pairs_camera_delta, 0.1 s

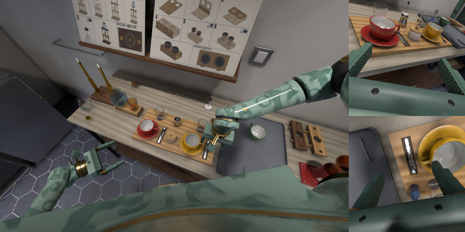R 174 128 609, 0 57 82, -94 -28 20, 80. L -269 170 617, 81 -35 47, 58 60 -55, 110. Base. Camera 724, 0 -57 -82

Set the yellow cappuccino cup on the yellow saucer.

done
